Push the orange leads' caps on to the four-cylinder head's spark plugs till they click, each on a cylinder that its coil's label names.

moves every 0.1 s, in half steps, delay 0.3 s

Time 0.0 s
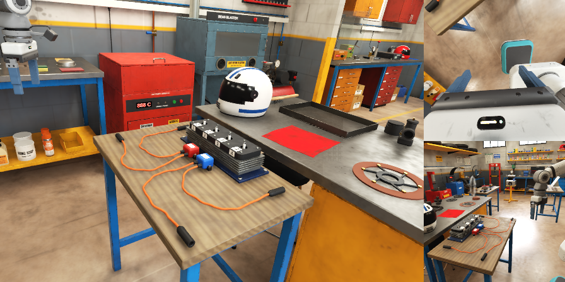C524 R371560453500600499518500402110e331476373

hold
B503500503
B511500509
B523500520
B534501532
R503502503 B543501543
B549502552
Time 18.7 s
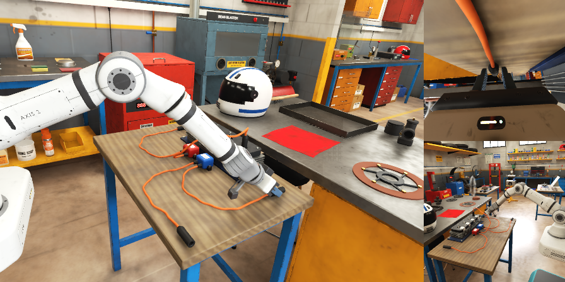C524 R566629445565565540448500585028e456534403

R499488502495496497500
R499470506489488495500
R495454511481480493500
R493448512475474491500
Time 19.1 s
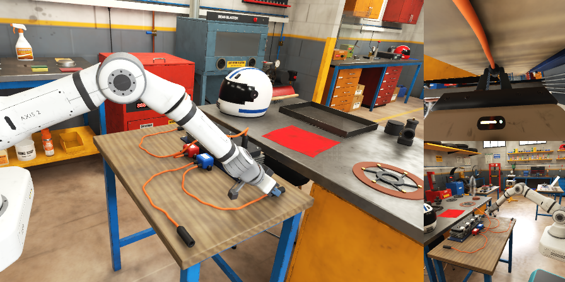C524 R566629446565565540448500585020e456534403

R490448515471472489500
R489446517471470489500
R488442519470470491500
R487438520470470491500
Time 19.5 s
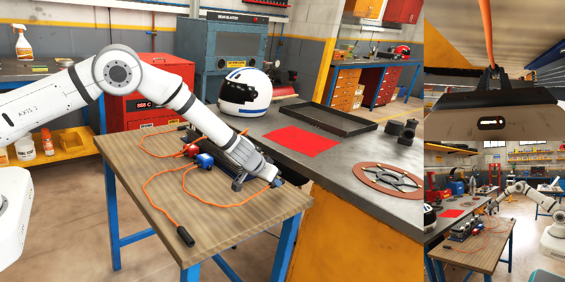C524 R565621448563567540436515576020e454530404

R485436521470470491500
R482432524471470489500
R480430525471470489500
R479430527470470491500
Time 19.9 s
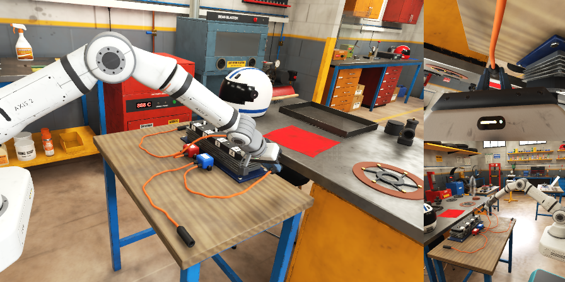C524 R563610452559571538424533557020e450524405

R478430528470470491500
R477430530470470491500
R474428531471470489500
R473430532471470489500
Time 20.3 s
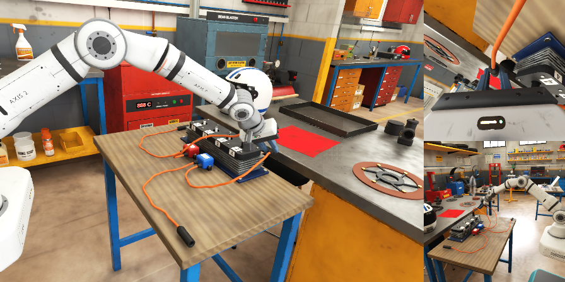C524 R559596457556574536418547532020e445517407

R473434532470470491500
R472440534470470491500
R472444534470470491500
R471446536471472489500
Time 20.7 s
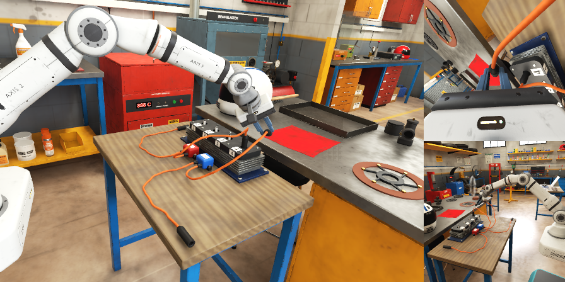C524 R554582463555577532418557504020e439512409

R470450538471472489500
R467458538470470491500
R470466538470470491500
R470474538470470491500
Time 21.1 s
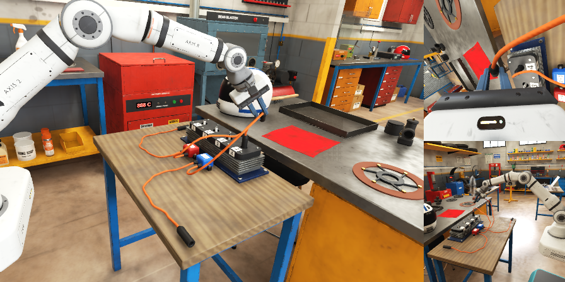C524 R549571470554580527424560476020e435509413

R470480538470470491500
R468486539471470489500
R471496539471470489500
R472504537470470491500
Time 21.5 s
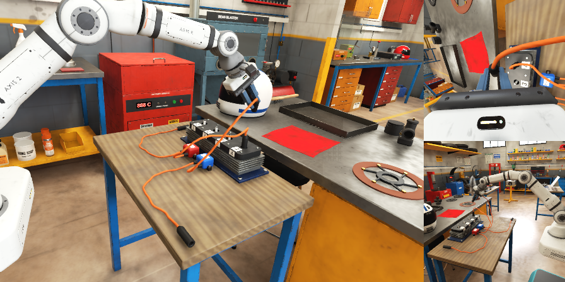C524 R542565478554581522435557449020e431507417

R472512537470470491500
R473520535470470491500
R475526536471470489500
R479534534471472489500
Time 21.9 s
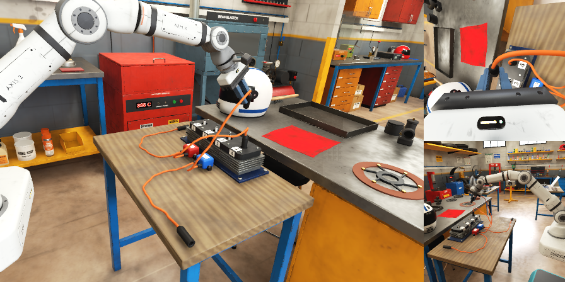C524 R537565485555582517452548426020e428507422

R480540532470472491500
R481544531470470491500
R482546529470470491500
R483552527471470489500
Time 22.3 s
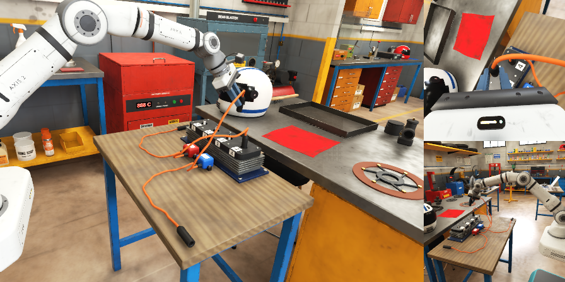C524 R532571492558580513472534410020e426509427

R486554527471470489500
R488554523473472490500
R491552518476476492500
R493546515481480493500
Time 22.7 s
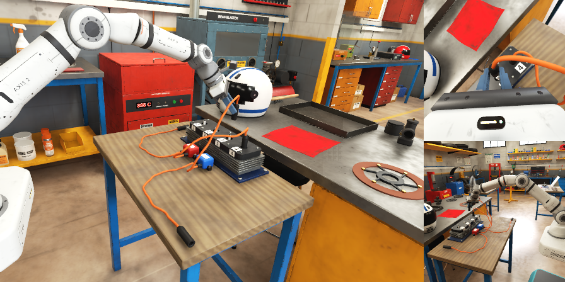C524 R529580498561579509493516402020e426512432

R495530508489488495500
R496516502
R497504501
hold
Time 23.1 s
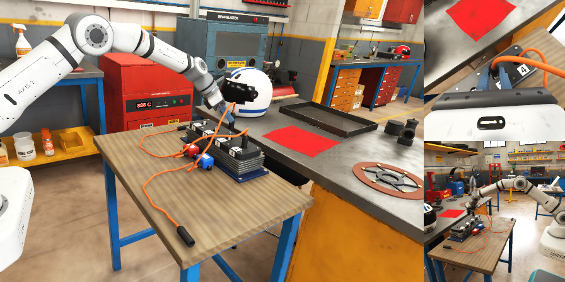C524 R528590502564577507510501400020e426516436

hold
R500498500
hold
R500502500
R497512501497500501500
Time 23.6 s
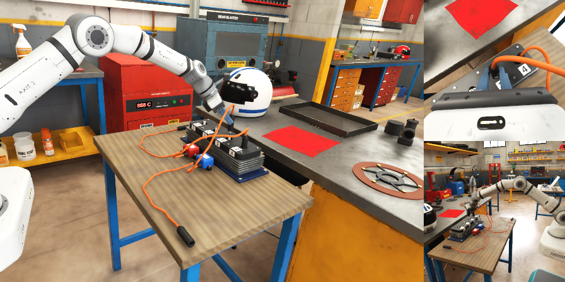C524 R527592502564577507510500401020e426517437

R497520501
R497528501
R498532499499500502500
R498538499
R500540500
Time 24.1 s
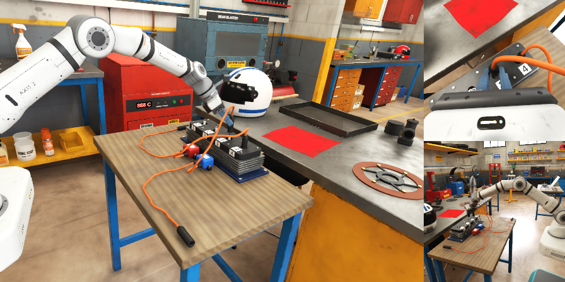C524 R527594502564577506510499401020e427518437

R500542500
R500540500
R499538502
R499540502
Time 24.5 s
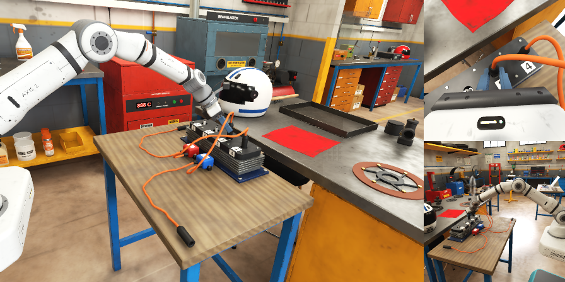C524 R527601502563577506510499401020e428520439

hold
R497516501
R498502499
R498494499
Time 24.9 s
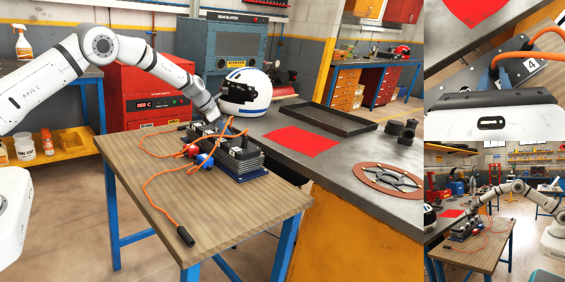C524 R527605502565576506510499401020e429522439

hold
hold
R497494501500500500515
hold
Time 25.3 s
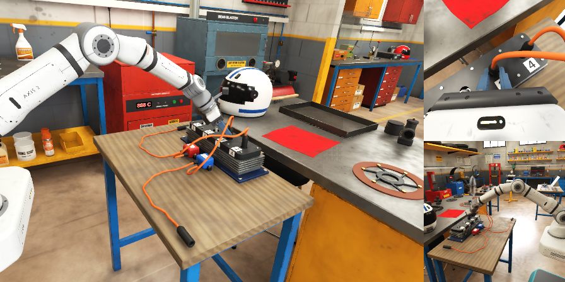C524 R527605502564577506510499401020e428522439

hold
hold
R498498499500500500516
R488484497
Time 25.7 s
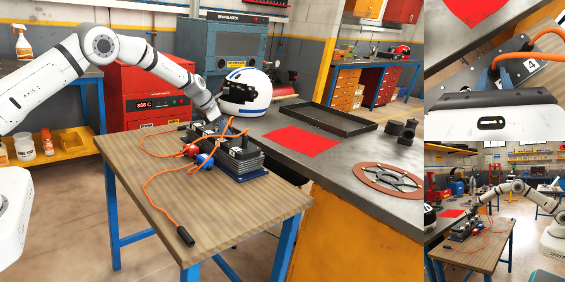C524 R527604502563577506510499401029e428522439

R472466496500498500500
R453450499494492499500
R442444502488482497500
R442450506482474496500
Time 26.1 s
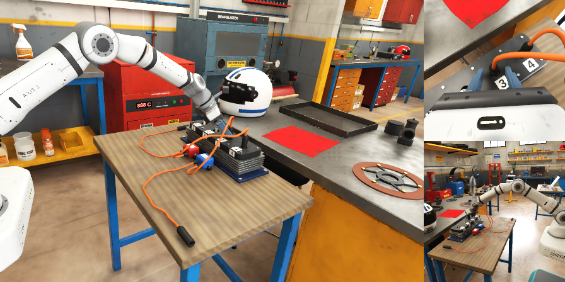C524 R526603502563577506510499401051e428521439

R447460509478468493500
R455468512476466492500
R457474513475466494500
R459476512475466494500
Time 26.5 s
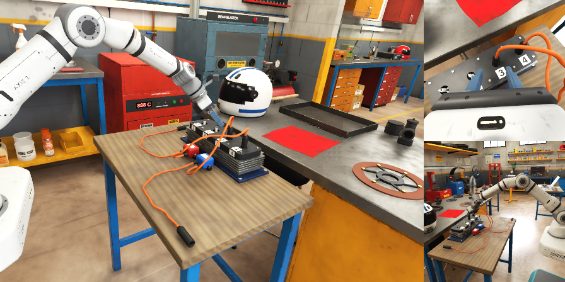C524 R516593502564577508521492403051e420511436

R458476514476466492500
R457476516476466492500
R457476516476466492500
R457478516476466492500
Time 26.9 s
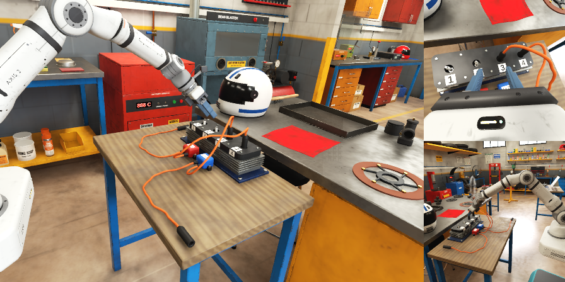C524 R508588505565575510542475413051e414505434

R457480516475466491500
R456480517475466491500
R457480520475466491500
R457480520476468492500
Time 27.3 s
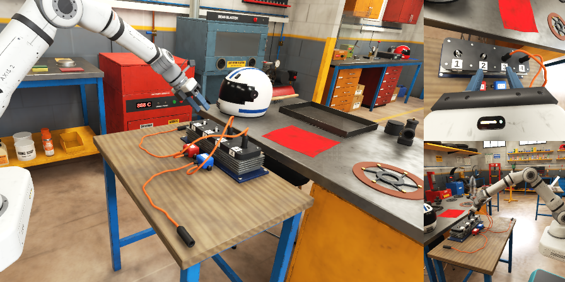C524 R499583508566574514560459431051e408501433

R457482520478468491500
R460484520476466490500
R461486521476466490500
R462486523476466490500
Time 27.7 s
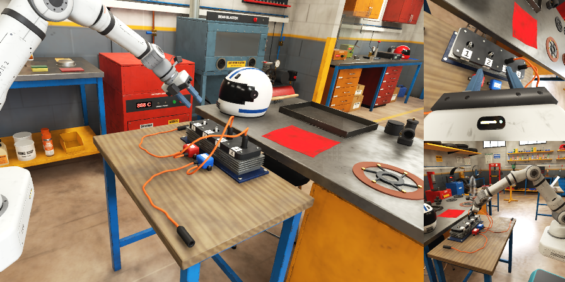C524 R491579512567572517570445455051e403498432

R460488522476468490500
R462490523476468490500
R465492523476468490500
R468494525476466490500
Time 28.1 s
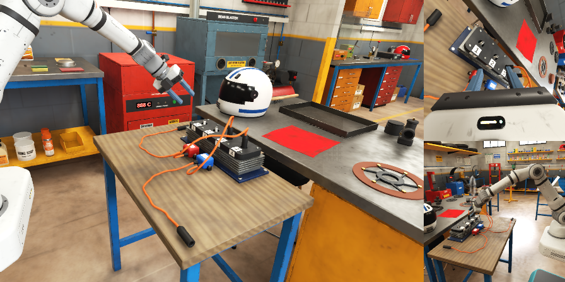C524 R483576516567571521574435482051e399495432

R468496525477466488500
R470498526477466488500
R469502528475468487500
R473504528475468487500
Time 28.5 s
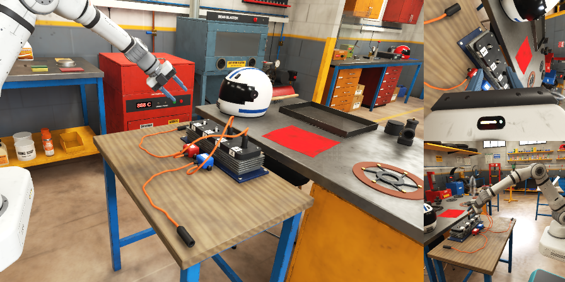C524 R476575521567570524570429510051e396495432

R475508529475468487500
R478510528477468488500
R479514530477468488500
R483516532478466486500
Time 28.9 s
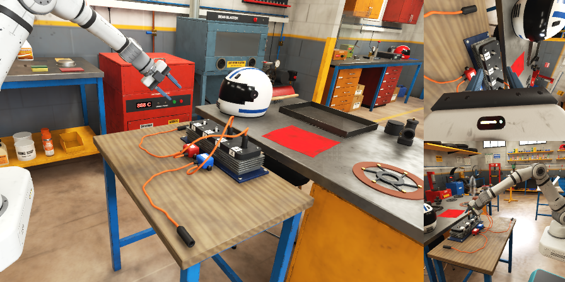C524 R470575526567569528558428537051e394495434

R484518533476466485500
R484522533476468485500
R487524532476468485500
R491526534478468486500
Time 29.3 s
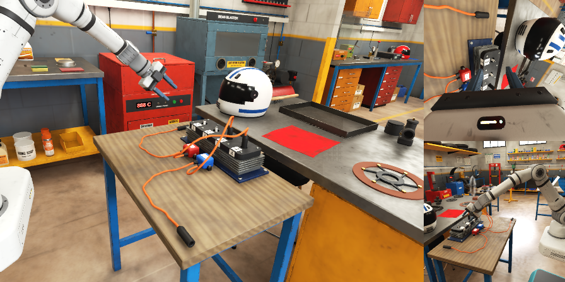C524 R466577532566568532541431560051e393497437

R493528534478468486500
R492534535477468483500
R495536535477466484500
R498538534477468483500
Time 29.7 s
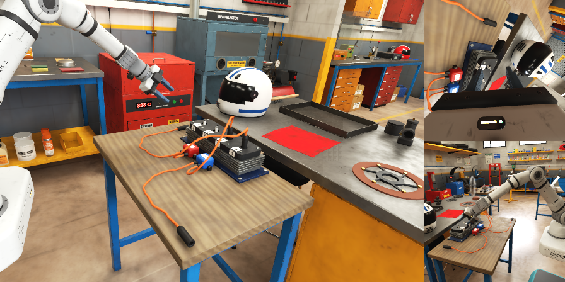C524 R464582539565567536519440578051e393500441

R500540533477468484500
R501542536477468483500
R501542536479468485500
R505544534480468483500
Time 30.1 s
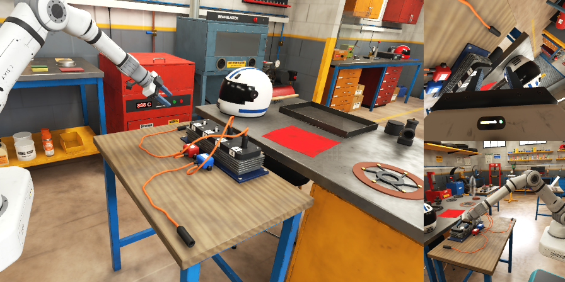C524 R463589546564566540494453588051e395506447

R506544532478468482500
R508544533478468482500
R508544533478468482500
R510548532479468480500
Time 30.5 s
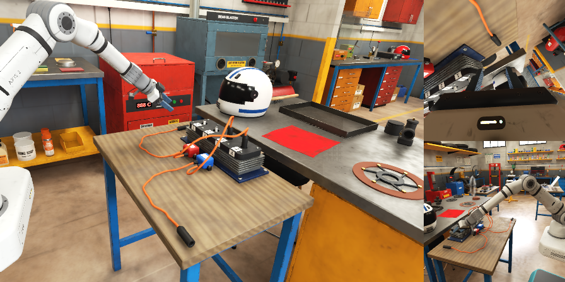C524 R463598553562565544470469590051e397513453

R512550533481468481500
R515552533483474485500
R514548530487480490500
R511534521
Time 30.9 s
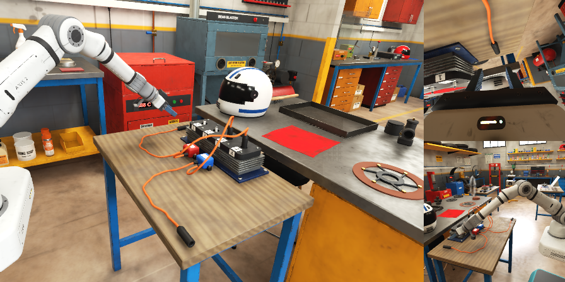C524 R465607560560565547447488584051e400521458

R505516510499496497500
R502502504
R500500500
hold
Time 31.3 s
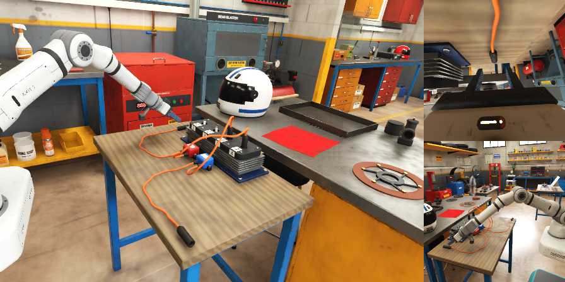C524 R468617565558565549435500576051e403530463

hold
hold
R516520512
R532540525500500500492
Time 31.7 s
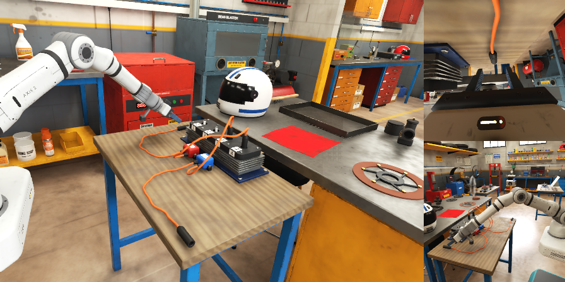C524 R469618566558564550435500576051e403531463

R539558529
R530554523500500500481
R515538514
R505520508500500500465
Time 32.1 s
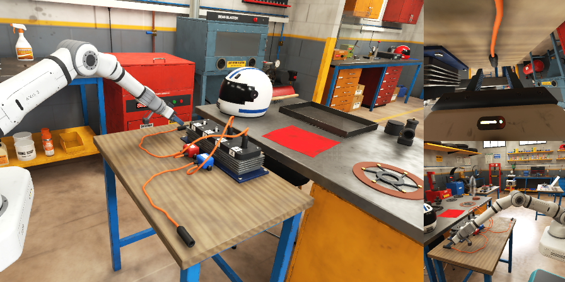C524 R473623569558564550435500576047e405537465

R501506503
hold
hold
R502476497502504504500
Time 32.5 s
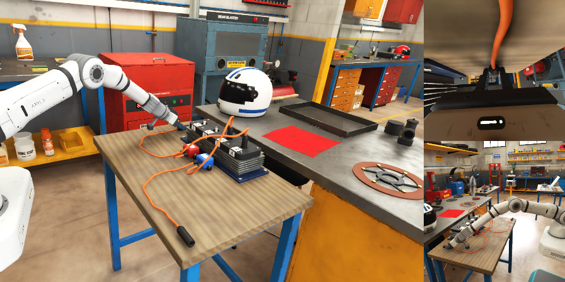C524 R476630571558565550435500576021e408547468

R507448493505510508500
R509424489508518517500
R511422486511524524500
R514426485514528527500
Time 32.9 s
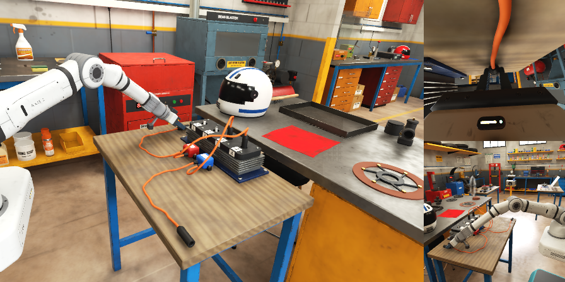C524 R476627571558565549436498577020e408546467

R516430482514528527500
R515430479514528527500
R515428479514528527500
R518428478514528527500
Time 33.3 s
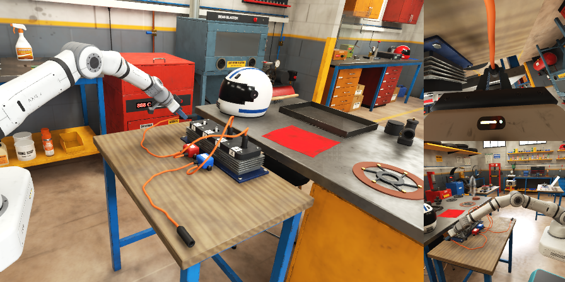C524 R478613568555570545452483586020e408538464

R519430477514528527500
R520434475513528529500
R519432477514528527500
R520436475514528527500
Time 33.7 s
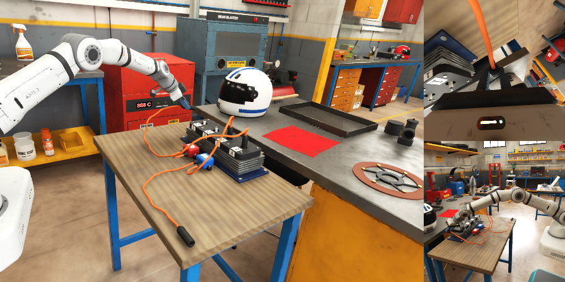C524 R482598564550576542474467591020e410531460

R519442474514528527500
R520444472514528527500
R521446473514528527500
R520452475513528529500
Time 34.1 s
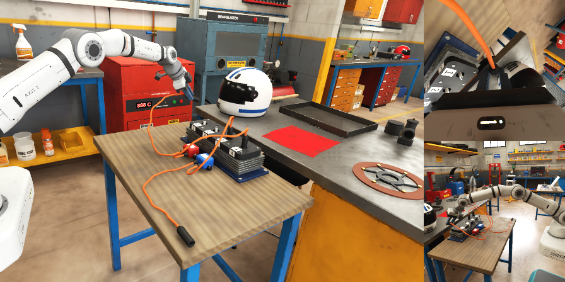C524 R486586559543581541499455590020e412528456

R520460475513528529500
R519466474514528527500
R519468474514528527500
R516474475514528527500
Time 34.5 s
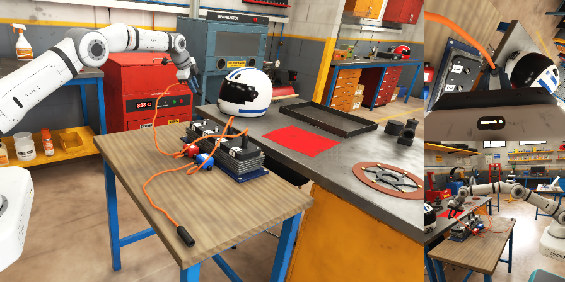C524 R490576554535584541525450583020e416527453

R518482476514528527500
R516488477514528527500
R515490476514528527500
R514500478513528529500
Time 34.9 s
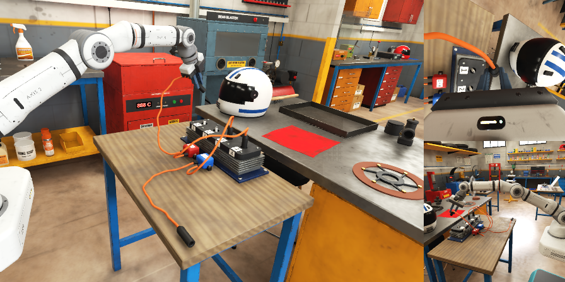C524 R494570549527586543550449571020e421528451

R513502480513528529500
R513508480515528528500
R512514484515528528500
R511518483514528527500
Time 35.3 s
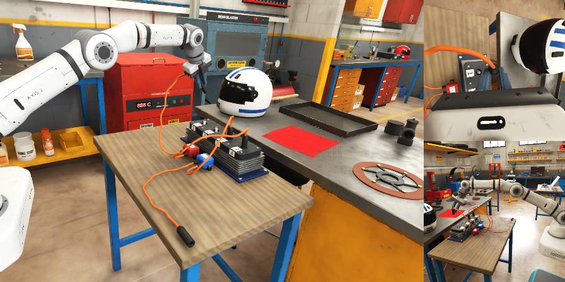C524 R497569545520587546571455554020e424527447

R510524485513528529500
R508528486514528527500
R508530486514528527500
R506534490514528527500
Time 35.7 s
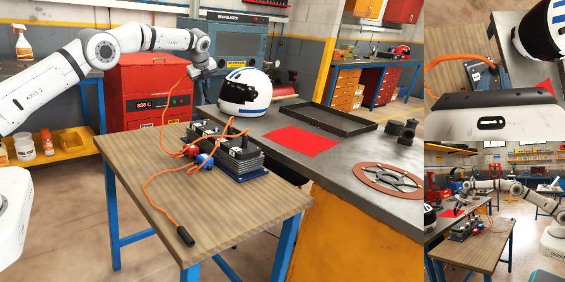C524 R499572541513585552587466534020e427526444

R505536492514530527500
R505540492514528527500
R504542493514526527500
R503548495511522524500
